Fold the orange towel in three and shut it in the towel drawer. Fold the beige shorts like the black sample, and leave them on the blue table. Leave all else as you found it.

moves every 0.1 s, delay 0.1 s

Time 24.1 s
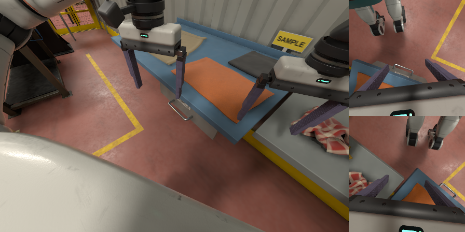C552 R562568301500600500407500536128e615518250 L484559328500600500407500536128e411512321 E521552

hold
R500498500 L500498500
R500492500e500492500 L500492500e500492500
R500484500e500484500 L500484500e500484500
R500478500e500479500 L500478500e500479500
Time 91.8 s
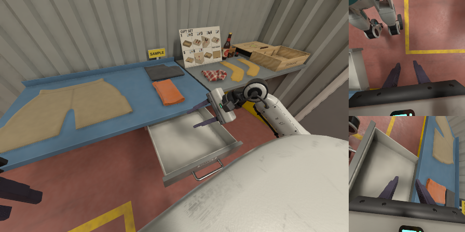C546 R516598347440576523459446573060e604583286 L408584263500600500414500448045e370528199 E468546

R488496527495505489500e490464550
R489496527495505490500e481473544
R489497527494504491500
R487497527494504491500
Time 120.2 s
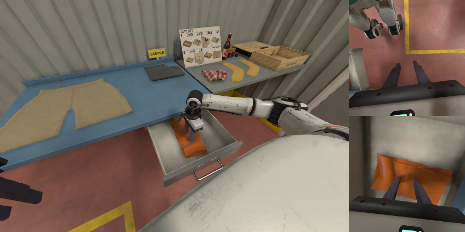C546 R517639348500600500459500591042e587564321 L408584263500600500414500448045e370528199 E468546

R500502500500500500495
hold
R501503500500500500495
hold
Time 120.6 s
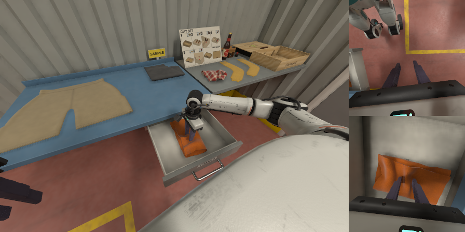C546 R517639348500600500459500591033e587564321 L408584263500600500414500448045e370528199 E468546

R500503500500500500493
hold
R500503500500500500493
hold
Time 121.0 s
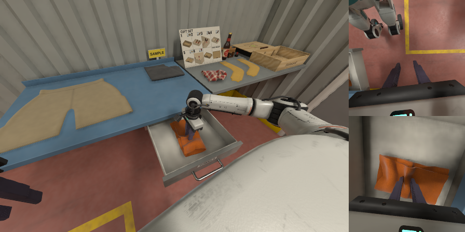C546 R517639349500600500459499591021e587564321 L408584263500600500414500448045e370528199 E468546

R501503500500500500493
hold
R501503500499500500493
hold
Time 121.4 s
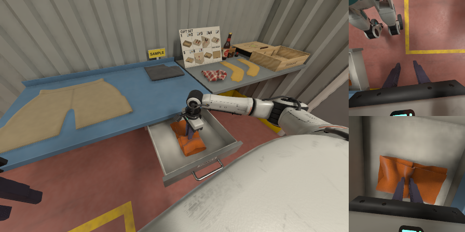C546 R517639349499600500459499591015e587564321 L408584263500600500414500448045e370528199 E468546

R501503500500500499500
hold
R501503500500500500495
hold
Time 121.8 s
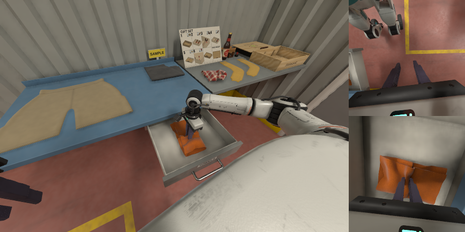C546 R517639349500600500459500591014e587564321 L408584263500600500414500448045e370528199 E468546

R501503500500500500504
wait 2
R501499500
R501494500
R500488500
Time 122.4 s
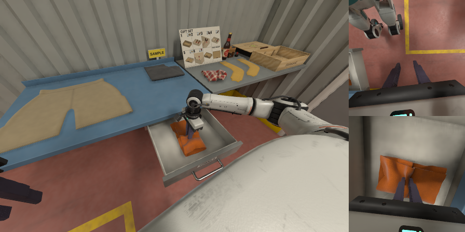C546 R517638348500600500459500591014e587564321 L408584263500600500414500448045e370528199 E468546

R499483499
R500480498
R500481497
R499484498
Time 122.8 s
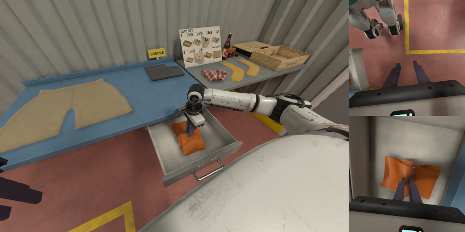C546 R518630348500600500459500591014e588562321 L408583263500600500414500448045e370528199 E468546

R499488499
R500493499
hold
hold
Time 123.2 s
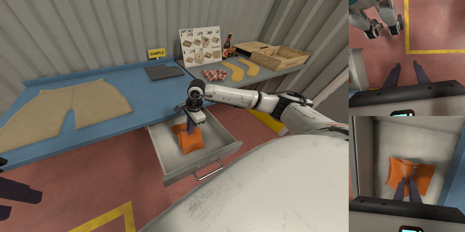C546 R517626347500600500459500591014e588560322 L408583263500600500414500448045e370528199 E468546

hold
R500504499
R501508497
R502512495
R503514494
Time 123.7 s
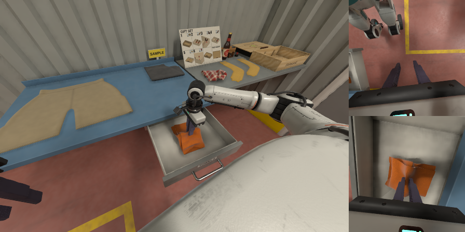C546 R517628347500600500459500591014e589561322 L408584263500600500414500448045e370528199 E468546

R503514494
R503513494
R503513495
R502512496
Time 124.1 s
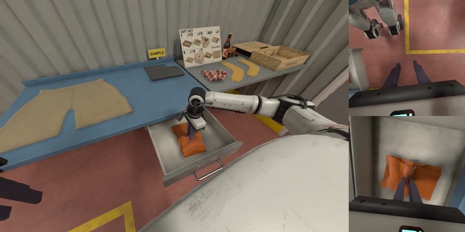C546 R519634344500600500459500591014e590562320 L408584263500600500414500448045e370528199 E468546

R502510496
R501507497
R501504499
hold
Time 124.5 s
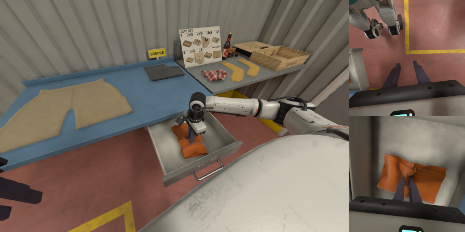C546 R519638343499600500459500591014e591563319 L408584263500600500414500448045e370528199 E468546

hold
R500503501500500500540
R499503501500500500540
R499503501500500499540
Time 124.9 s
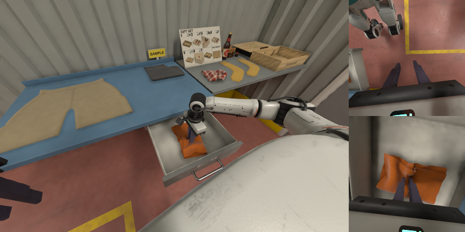C546 R519638343499600500459500591016e591563319 L408584263500600500414500448045e370528199 E468546

R500503501500500499530
R500502501
R500502501
hold
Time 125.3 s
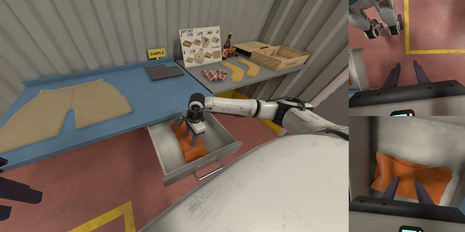C546 R519639343500600500459500591053e590564320 L408584263500600500414500448045e370528199 E468546

R500502501
hold
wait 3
R500495501
R500487501
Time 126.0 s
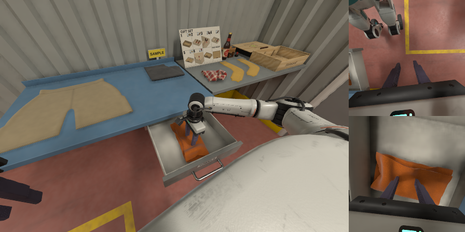C546 R519639343500600500459500591056e590564320 L408584263500600500414500448045e370528199 E468546

R501478500
R501471498
R503468493
R505468488
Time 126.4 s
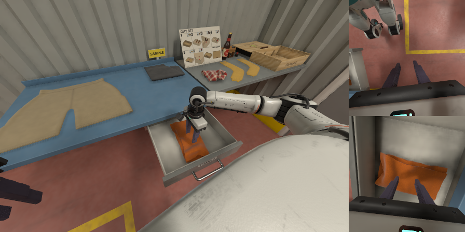C546 R519630343500600500459500591056e591561320 L408583263500600500414500448045e370528199 E468546

R508470483
R509474481
R506486487
R502496495
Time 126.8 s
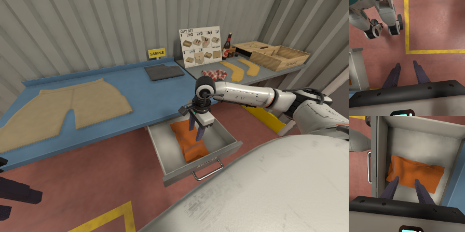C546 R522617336500600501459499591056e596555319 L408584263500600500414500448045e370528199 E468546

R500500499499500500500
hold
R500503500
R500514500499502500500
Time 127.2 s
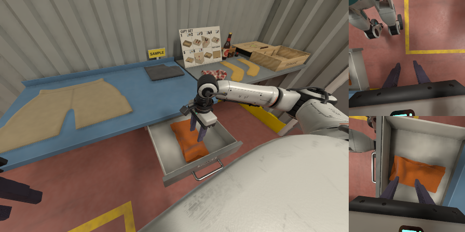C546 R523616335500600500459500591056e596554319 L408584263500600500414500448045e370528199 E468546

R500526500498504499500
R499531500498505499500
R499531500498506499500
R500529501498506500500
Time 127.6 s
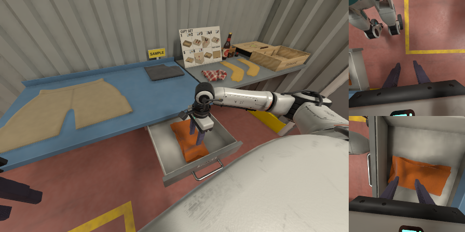C546 R523625335501600498464503593056e595558319 L408584263500600500414500448045e370528199 E468546

R500525500498505500500
R500519500
R500513500
R500509500
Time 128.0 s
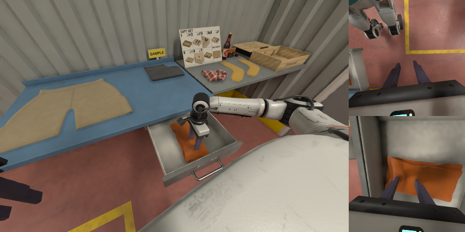C546 R523636335501600495471506595056e594562318 L408584263500600500414500448045e370528199 E468546

R500507500
hold
hold
R499503502500500500494
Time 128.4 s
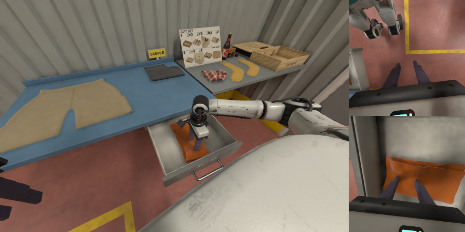C546 R523638335501600495471505595056e594563318 L408584263500600500414500448045e370528199 E468546

R498503504
R497503507
R497503510
R498503509
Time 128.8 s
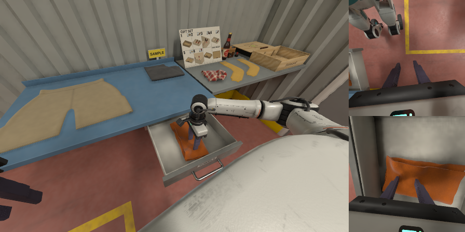C546 R522638337501600494471506595050e592563318 L408584263500600500414500448045e370528199 E468546

R498503507501500500494
hold
R500503502500500500494
R500503501
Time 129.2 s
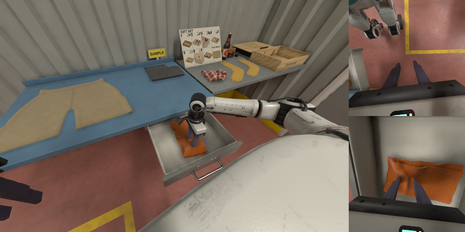C546 R521638339501600495471505595039e591564319 L408584263500600500414500448045e370528199 E468546

R500503500501500500494
hold
hold
R501503500500500500493
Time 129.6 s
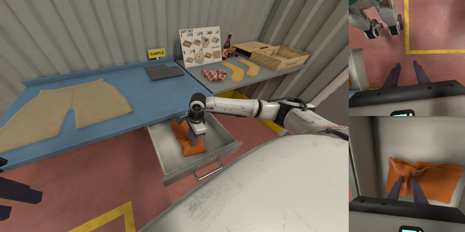C546 R521638339501600495471505595034e591564319 L408584263500600500414500448045e370528199 E468546

hold
R501504500500500500493
hold
R501504500500500500493
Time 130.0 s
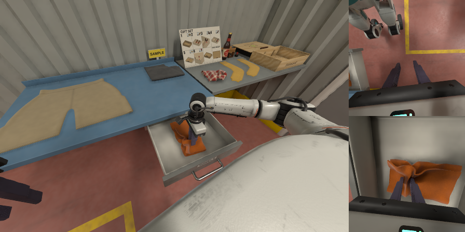C546 R521638339501600495471505595024e591564319 L408584263500600500414500448045e370528199 E468546

hold
R501504500500500500493
hold
hold
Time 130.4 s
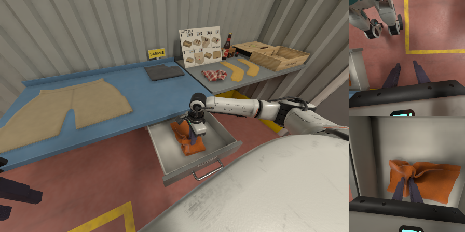C546 R521638340501600495471505595018e591564319 L408584263500600500414500448045e370528199 E468546

hold
R501504500500500499493
hold
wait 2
R501500499500500500493
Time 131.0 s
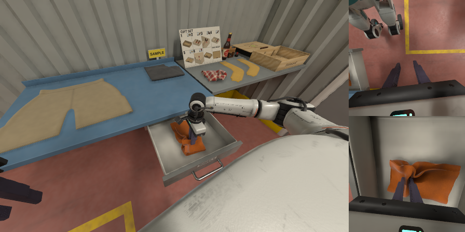C546 R521638340502600495471505596016e591564319 L408584263500600500414500448045e370528199 E468546

R502495499
R502489498
R501483498
R500480497500500500495
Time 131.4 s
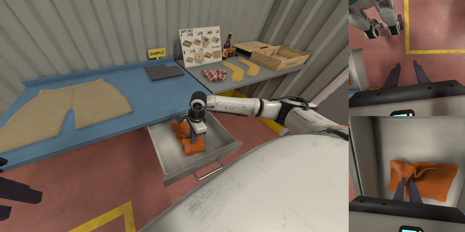C546 R521635339502600495471505596014e591562319 L408583263500600500414500448045e370528199 E468546

R501480497
R501483497
R501488498499500500500
R500494499
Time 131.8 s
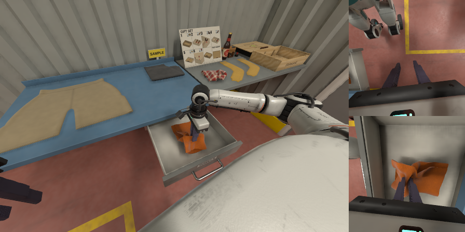C546 R522627338502600496471505596013e593560319 L408583263500600500414500448045e370528199 E468546

hold
hold
R500500500
hold
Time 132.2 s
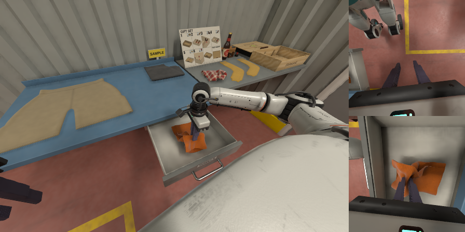C546 R522626337501600495471505595013e593559320 L408583263500600500414500448045e370528199 E468546

hold
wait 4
R501495498
R501491495
R502488492
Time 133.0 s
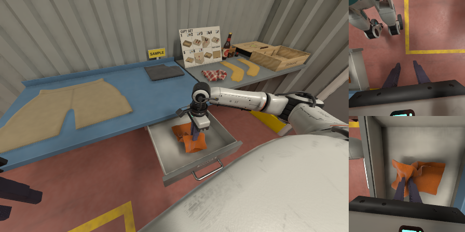C546 R522625337501600495471505595013e593559320 L408584263500600500414500448045e370528199 E468546

R503488491
R503489491
R503491491
R502494495
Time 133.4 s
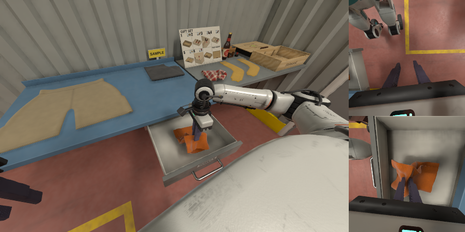C546 R523620333501600495471505596013e595557319 L408584263500600500414500448045e370528199 E468546

hold
hold
hold
hold
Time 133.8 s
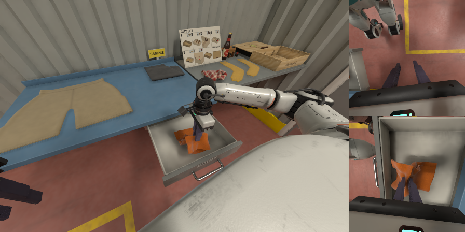C546 R523618332501600495471505595013e595556319 L408584263500600500414500448045e370528199 E468546

R501502496
R502505492
R502510493
R501515495
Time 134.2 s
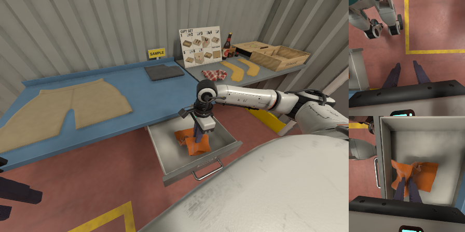C546 R524620330501600495471505596013e596556318 L408584263500600500414500448045e370528199 E468546

R500517497
R500518499
R500517501
R499516502
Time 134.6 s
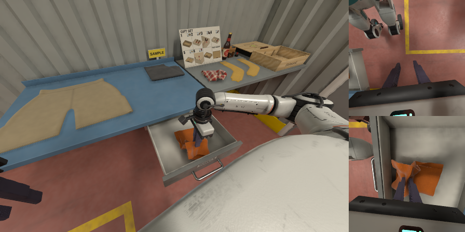C546 R524628329502600495471505595013e596558317 L408584263500600500414500448045e370528199 E468546

R499516502
R499515502
R499513502
R499511502500500500492
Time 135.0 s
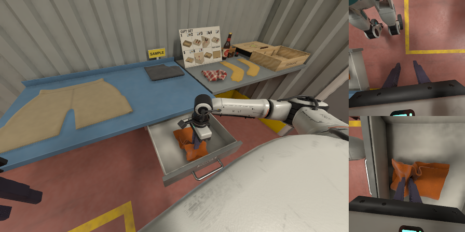C546 R524634330502600495471505596013e596560317 L408584263500600500414500448045e370528199 E468546

R500507501
hold
R501503500500500500500
R501503500500500500496
